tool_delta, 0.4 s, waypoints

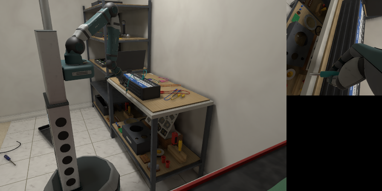R -124 464 1418, 50 84 -20, 14 15 98, 0, tips 11 36 124, 16 55 125, 6 45 63. Base. Camera 1339, 0 35 94, 100 0 0

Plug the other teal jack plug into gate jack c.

R434505408506509495501t506522492i504478490m500500500 B500500500
